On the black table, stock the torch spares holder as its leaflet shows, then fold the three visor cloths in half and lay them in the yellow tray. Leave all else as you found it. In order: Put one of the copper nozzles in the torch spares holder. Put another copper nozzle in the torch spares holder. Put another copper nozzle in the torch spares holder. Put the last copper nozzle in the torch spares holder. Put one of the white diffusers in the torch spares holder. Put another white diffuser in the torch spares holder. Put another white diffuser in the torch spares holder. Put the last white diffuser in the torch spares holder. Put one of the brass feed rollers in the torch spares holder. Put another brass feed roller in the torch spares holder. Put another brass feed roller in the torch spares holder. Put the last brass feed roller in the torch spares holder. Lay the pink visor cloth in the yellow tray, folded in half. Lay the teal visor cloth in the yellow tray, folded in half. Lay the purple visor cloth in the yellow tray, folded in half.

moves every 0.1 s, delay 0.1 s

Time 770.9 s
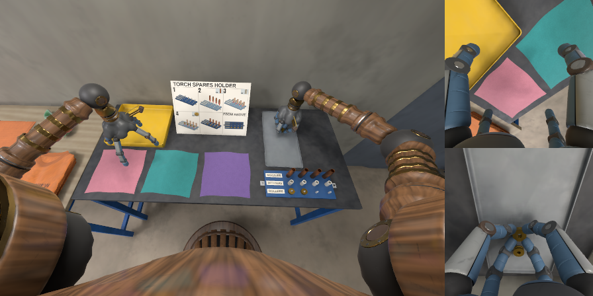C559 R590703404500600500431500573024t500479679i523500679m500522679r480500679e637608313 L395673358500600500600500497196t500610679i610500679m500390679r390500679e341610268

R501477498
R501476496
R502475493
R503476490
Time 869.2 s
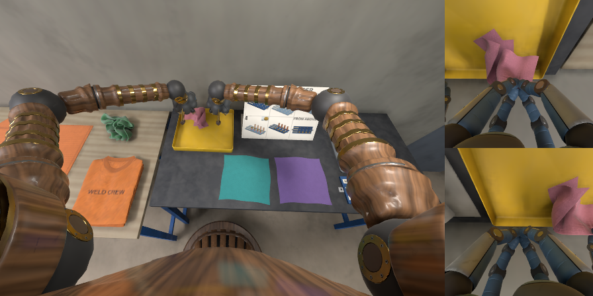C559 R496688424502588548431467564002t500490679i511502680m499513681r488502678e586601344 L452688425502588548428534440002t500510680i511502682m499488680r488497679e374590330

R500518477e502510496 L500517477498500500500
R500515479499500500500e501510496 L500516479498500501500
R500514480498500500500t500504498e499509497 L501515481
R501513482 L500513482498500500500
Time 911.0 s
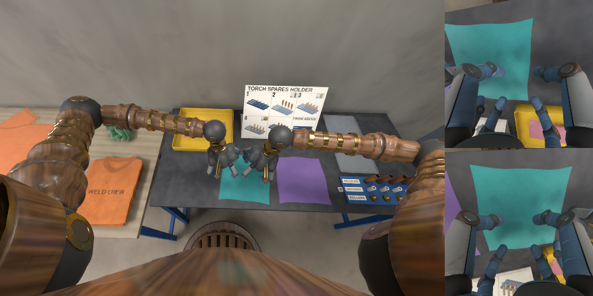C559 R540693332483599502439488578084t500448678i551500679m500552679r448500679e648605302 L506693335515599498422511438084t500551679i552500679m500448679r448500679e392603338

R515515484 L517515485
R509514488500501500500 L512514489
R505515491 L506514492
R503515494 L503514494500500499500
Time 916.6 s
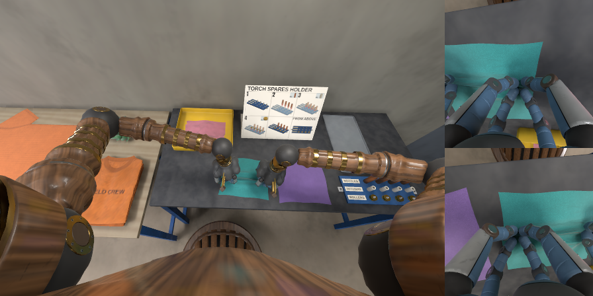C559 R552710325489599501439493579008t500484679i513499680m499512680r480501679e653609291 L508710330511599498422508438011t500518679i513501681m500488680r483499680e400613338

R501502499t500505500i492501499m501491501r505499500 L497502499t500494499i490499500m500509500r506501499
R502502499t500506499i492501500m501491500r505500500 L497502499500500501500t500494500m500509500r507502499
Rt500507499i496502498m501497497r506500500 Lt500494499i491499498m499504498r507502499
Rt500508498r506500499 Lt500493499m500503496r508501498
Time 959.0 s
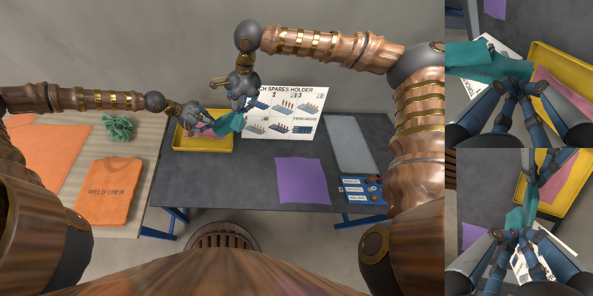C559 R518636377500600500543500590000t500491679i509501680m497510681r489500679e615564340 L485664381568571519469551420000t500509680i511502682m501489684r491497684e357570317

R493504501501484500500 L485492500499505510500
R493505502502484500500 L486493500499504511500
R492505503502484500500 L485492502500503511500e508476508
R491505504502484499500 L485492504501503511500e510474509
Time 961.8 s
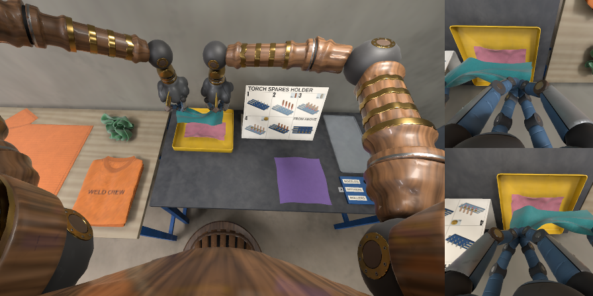C559 R495650392500598517431488572000t500491679i509500680m499510682r491500677e594567348 L451650394501599517428513432000t500509680i511502682m501489684r491497683e374533328

hold
R501499499
hold
hold
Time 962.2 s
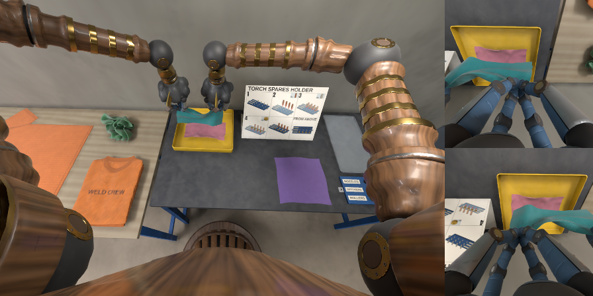C559 R495650393500598517431488572000t500491679i509500680m499510682r491500677e594567348 L452650394501598517428513432000t500509680i511502682m501489684r491497683e374533328

hold
hold
hold
hold
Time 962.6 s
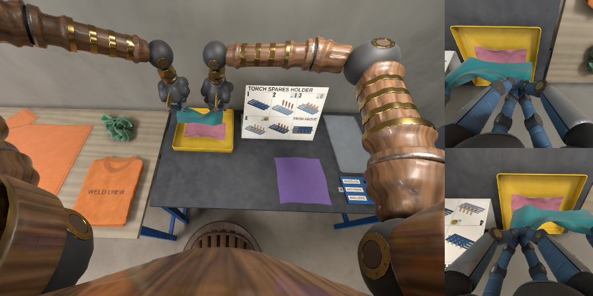C559 R495650393500598517431488572000t500491679i509500680m499510682r491500677e594567348 L452650394501598517428513432000t500509680i511502682m501489684r491497683e374533328

R501499499 L501499500
R501499503501500500500 L501499503501500500500
R501500508503500500500 L501500508502500500500
R502502516504500500500 L502501515504500500500
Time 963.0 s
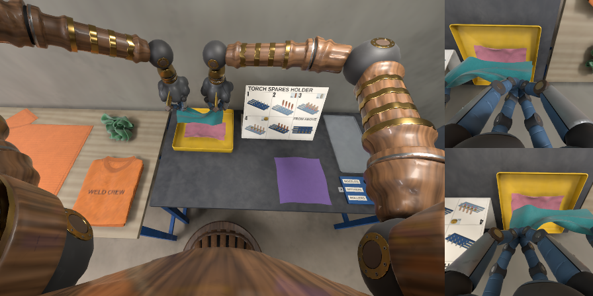C559 R495650395500598519431486571000t500491679i509500680m499510682r491500677e594567349 L452650396501598519428514432000t500509680i511502682m501489684r491497683e374534328

R502503522505500500500 L502503522506500500500
R503504528507500500500 L502504528507500500500e508509509
R503504532508500500500 L501504531508500500500e510509510
R503506533509500500500m502453462e492502502 L501505533509500500500e509511510
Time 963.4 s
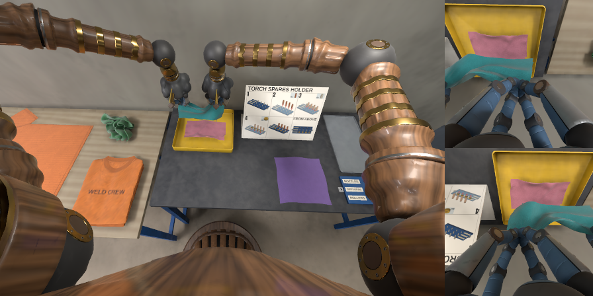C559 R496652407501596528431480570000t500492679i509501680m499510682r491501677e591568349 L452652408501596528428520434000t500509680i511502682m501490684r491497683e377537332

R503506532509500500500t500529479e492504502 L502505532509500500500
R502505529509499500500e492506502 L502505528509500500500
R502506525508499500500e492508502 L502506525509500500500
R502507522508500500500e494509501 L502507522508500500500
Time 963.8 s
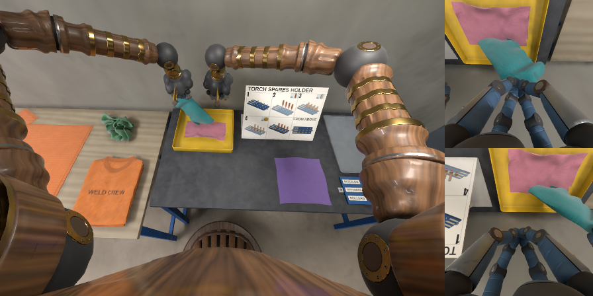C559 R496655419501592538431473567000t500491679i509501680m499510682r491501677e589569349 L452655420501593537428527436000t500509680i511503682m501490684r491498683e379541334

R502509520508500500500m501455461e494508501 L501509520508500500500
R502512520507500500500 L501512520508500500500
R502515519507500500500t500524483i464499472m501462469r530500477 L502516519507500500500
R502518517507500500500t500518488i472500480m502470478r522500484 L502518517507500500500
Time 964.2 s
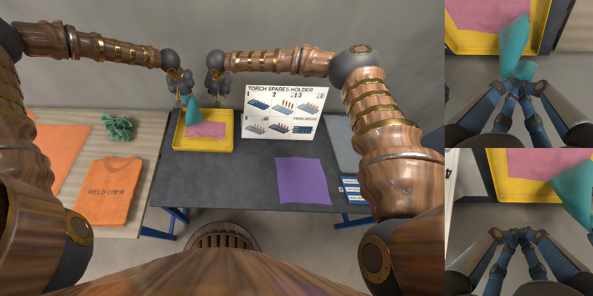C559 R496659430502588547431467564000t500491679i509501680m499510681r491500677e587572350 L452659431501588547428533439000t500509680i511503682m501490684r491498683e381546337

R502519514506500500500t500512492i481500487m502479485r513501491 L502519514507500500500
R502519510505500501500t500505496i490500494m503488492r504501497e493514500 L501519510505500500500e506522506
R501520505504500501500t500502498i494501496m503492495r500501499 L501520505504500500500e507519506
R501521499 L501520499
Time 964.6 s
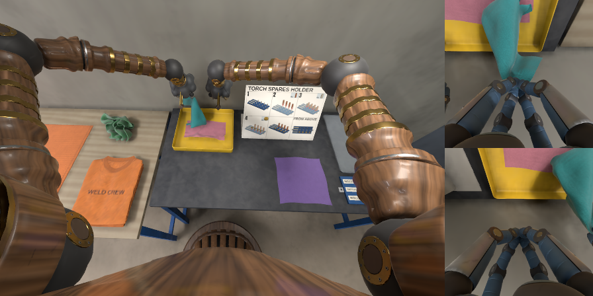C559 R497668436502584553431462562002t500490679i510502680m499512681r490501677e584578350 L453668437501585553428538442000t500509680i511503682m501490684r491498683e383556339

R501522492i494501496m503491495 L501522492
R501522488 L500522488
R500523484r502501499e497514498 L500523484
R500523482e497513498 L500523481
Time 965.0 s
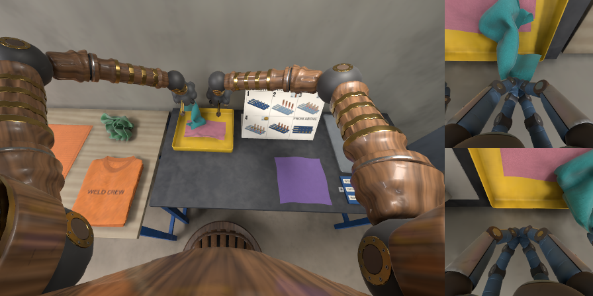C559 R497678433501584554431461561003t500490679i511502680m500512681r488501677e584584349 L452678434501584554428538442000t500509680i511503682m501490684r491498683e383563339

R500522480i493500496m502492495e500513497 L501523479
R501523476t500503498 L501522477
R501521475 L501520475
R501519475i494500497 L500519474e493517494
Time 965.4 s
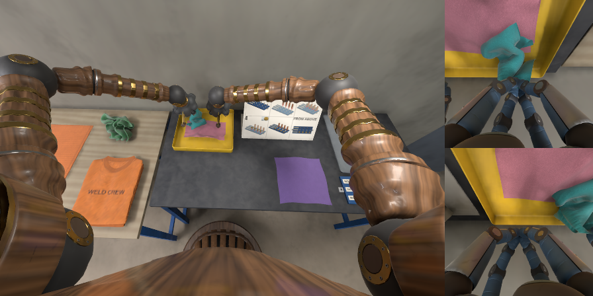C559 R497690423501584555431461561003t500490679i511501680m500512681r488502677e586591347 L452690424501584554428538442000t500509680i511503682m501490684r491498683e379573336

R500518476m501492496 L500518475e495515495
R500515478 L500516478
R500514479t500501500i499500500m501497499r499501502 L500514480
R500513480499500500500e499508498 L501512480499500500500
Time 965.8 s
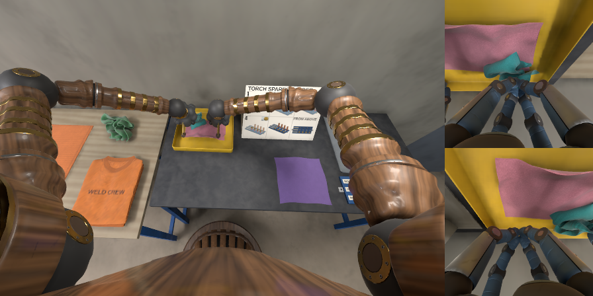C559 R496696414501584555431461561003t500490679i511501680m500512681r488502677e587595346 L452697415501584555428539443000t500509680i511503682m501490684r491498683e376578334

R500511482i498500499m501497498 L501511481
R500509483499500500500t500502499r502501500 L500509483499500500500
R501508484r503501499 L500507484
R501506486r504501499 L500505486e500504499
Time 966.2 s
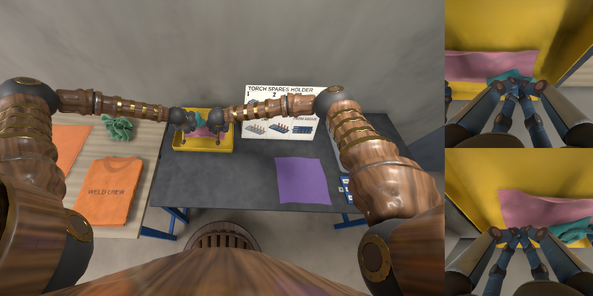C559 R496701407501584554431462562004t500489679i512501681m500513681r487502680e587598345 L452701408502585553428538442000t500509680i511503682m501490684r491498683e374582332

R501504487i500500499m501500499 L501505487
R501503488 L501503489
R500503489t500501498i496500496m500495496r503501497 L500503489
R500502491i495500496m500494496r503500497 L500502492
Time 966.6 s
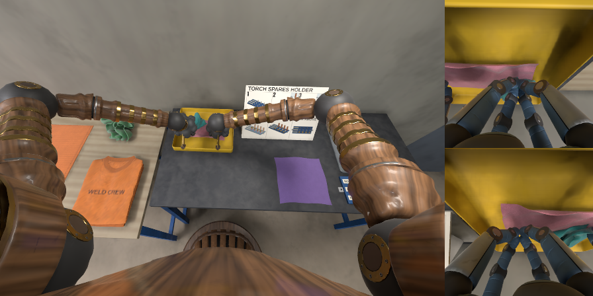C559 R496704402501584554431462562005t500489679i513501680m501514680r488503680e588601344 L452704403502585553428538442000t500509680i511503682m501490684r491498683e373584330

R501502494i495500497 L501501494
L501500496
Rr503501498
hold
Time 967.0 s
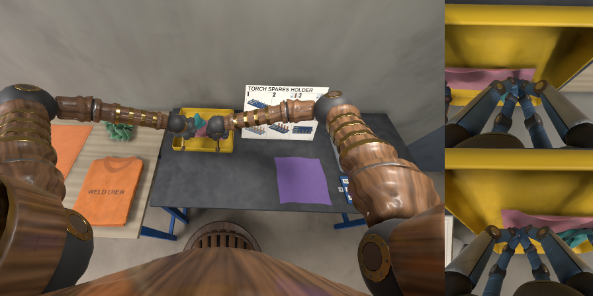C559 R496705400501585553431462562004t500489678i512501679m501513679r488502678e589602344 L452705401502585553428538442000t500509680i511503682m501490684r491498683e372586329

hold
R501493497499500500500t500499500i499500499m500499499r500501499e499493503 L501495501499500501500
R502486494498500500500t500488501i511500500m500511500r489501501 L502489503498500501500
R504477491496499501500t500476501i524501501m500523501r477501501 L502481507497499502500
R505471489495499501500t500478500i526500501m500526501r475500501 L502474510496498503500e512470514
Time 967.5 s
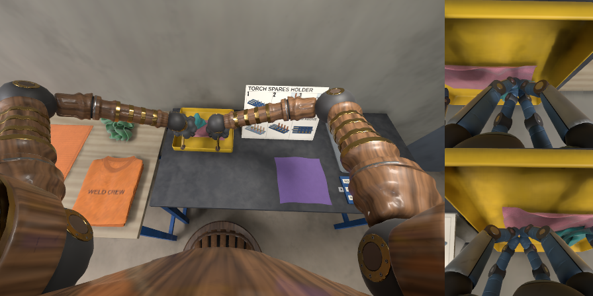C559 R496702399501585552431463562009t500486678i514501678m501514679r486502678e589599344 L452703402501586552428536441000t500509680i511503682m501490684r491498683e373583331

R506466487495499502500t500484500m500518501 L503468512494498503500
R506466485494499502500i509499500r491499500e514480501 L503464513493498504500
R505471484494499502500i502500499r497499500e514481500 L502461512493498505500
R504476484494499503500m499500499e514487498 L502460511493498505500
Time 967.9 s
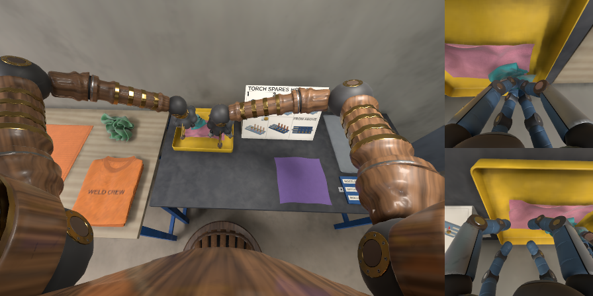C559 R498688393498589546431466564056t500462679i539501679m501538680r462502679e596591345 L452690407496589545428528437000t500509680i511503682m501490684r491498683e378569336

R503483483494499504500i499500500r500499500e515493496 L503461509493498505500
R504488483494498505500t500501500 L502464505493498506500
R504490481494498506500r501499500 L502464502494498507500
R504491479494497508500 L501464499494498507500e519476507
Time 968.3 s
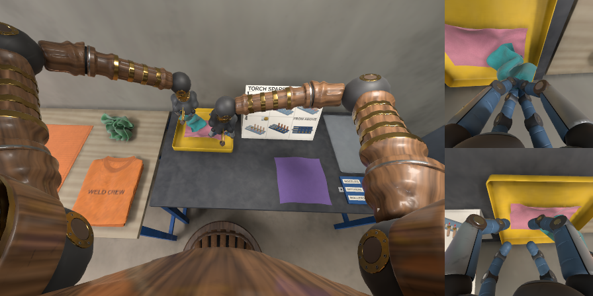C559 R499681386492592538431468565057t500462679i538501679m500538679r462501679e604587343 L453674410488593535428516432000t500509680i511502682m501490684r491497683e384554340

R505493478494497510500i499499500m500499500r501499500 L501462496494497508500e520474506
R506494478494497511500 L500461494494497509500e522475506
R505494478493497511500 L500461492494498510500
R504495478493496512500 L499462491494497511500
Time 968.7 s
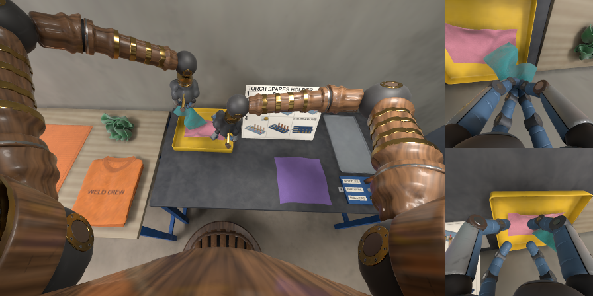C559 R501677377478593529433464565055t500463679i538500679m500538679r463500679e616589337 L452658409476593526430502429000t500509679i511502682m501489684r491497683e391541341

R503496480494496513500e528510478 L498465489494497511500
R504497482495497513500e526510478 L499469488495498510500e517490505
R503497485496497512500 L498475488495498509500e510502505
R502498488496498512500 L498481487495498509500e511504506
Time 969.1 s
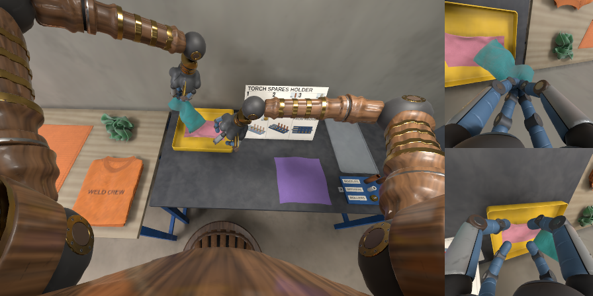C559 R501676368460590519437458566055t500463679i537500679m500537679r463500679e628593327 L451643404462591518433486427000t500509679i511502681m501489684r491497683e397533342

R500498491497498513500 L498487485496499508500e513499505
R499498492497498513500 L498490481496499508500
R498499492497498514500 L498492475496499508500
R496499493497499515500 L499493471496499507500
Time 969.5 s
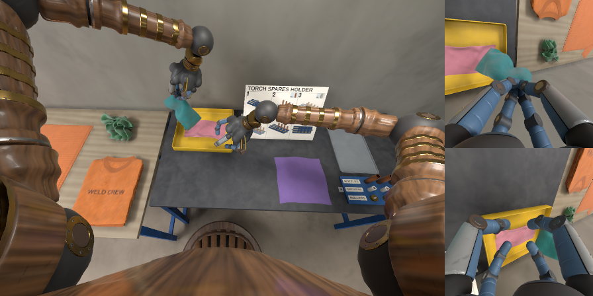C559 R501674364444582513444450566055t500463679i537500679m500537679r463500679e636599317 L450636398452587512436474428000t500509679i511502681m501489684r491497683e401531343

R495499493497499516500 L499494468497499507500e510495502
R493499493497499516500 L499494466497499507500e511493502
R492500494497499515500 L500494465496499507500e510495502
R492501495497499515500 L500495464496499506500e509498502
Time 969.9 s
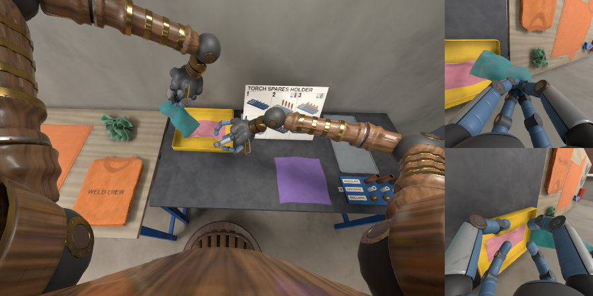C559 R498674361426567508455442568055t500463679i537500679m500537679r463500679e641609307 L449633385443582508440465428000t500508679i511502681m501489684r491497683e404527343

R492501495497499514500 L499496466497499505500e508498502
R492500495497499513500 L499496468497499505500e507498502
R492500495498499511500 L500497472497500504500e507499502
R493500496498499509500 L500498476498500504500
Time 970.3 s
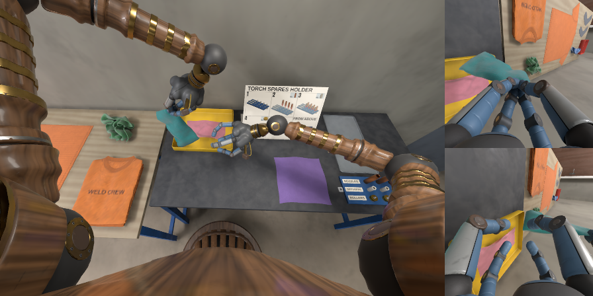C559 R494674359413549504468437570055t500463679i537500679m500537679r463500679e639626295 L449631368436577504444456430000t500508679i511502681m501489684r491497683e407524343

R495500497499499507500 L499498483498499503500
R497500498499500504500 L499499488
hold
R499499499500500500500
